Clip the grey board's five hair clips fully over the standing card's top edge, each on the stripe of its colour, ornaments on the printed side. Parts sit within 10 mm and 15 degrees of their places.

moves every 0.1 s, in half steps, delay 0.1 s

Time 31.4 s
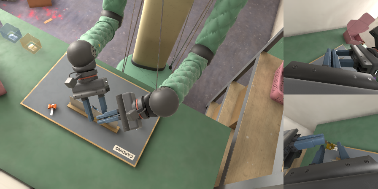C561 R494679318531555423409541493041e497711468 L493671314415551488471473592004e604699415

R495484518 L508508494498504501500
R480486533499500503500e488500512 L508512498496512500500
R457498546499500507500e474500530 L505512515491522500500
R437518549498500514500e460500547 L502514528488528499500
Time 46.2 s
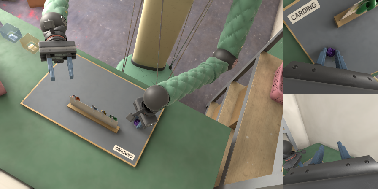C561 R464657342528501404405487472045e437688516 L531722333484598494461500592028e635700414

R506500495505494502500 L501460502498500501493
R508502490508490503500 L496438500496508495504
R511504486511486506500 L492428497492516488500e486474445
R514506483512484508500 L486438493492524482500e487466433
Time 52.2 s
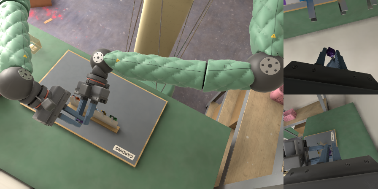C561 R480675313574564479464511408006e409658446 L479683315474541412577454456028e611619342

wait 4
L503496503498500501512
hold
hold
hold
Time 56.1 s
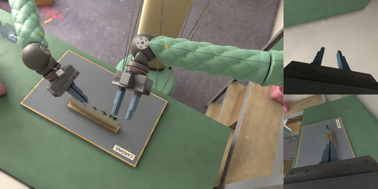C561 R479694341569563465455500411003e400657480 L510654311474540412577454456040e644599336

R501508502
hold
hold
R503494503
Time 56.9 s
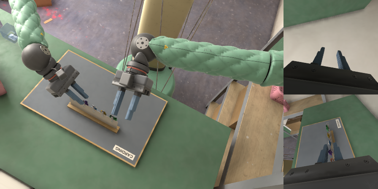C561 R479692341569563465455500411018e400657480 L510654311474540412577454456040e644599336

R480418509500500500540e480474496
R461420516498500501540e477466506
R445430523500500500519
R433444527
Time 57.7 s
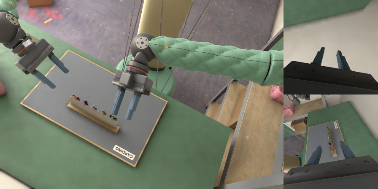C561 R458671349569563465455500411060e389638490 L510654311474540412577454456040e644599336

R485500507
hold
hold
hold
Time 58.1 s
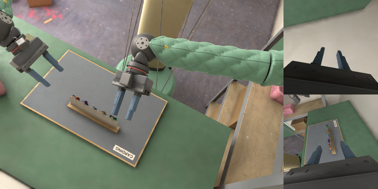C561 R455671350569563465455500411060e388636492 L510654311474540412577454456040e644599336

hold
hold
hold
hold
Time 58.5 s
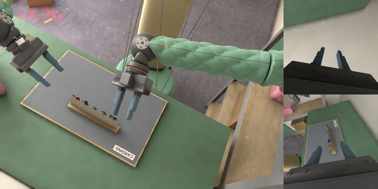C561 R455671350569563465455500411060e388636492 L510654311474540412577454456040e644599336

hold
hold
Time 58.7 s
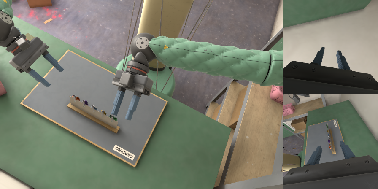C561 R455671350569563465455500411060e388636492 L510654311474540412577454456040e644599336

hold
hold
R502496504
done
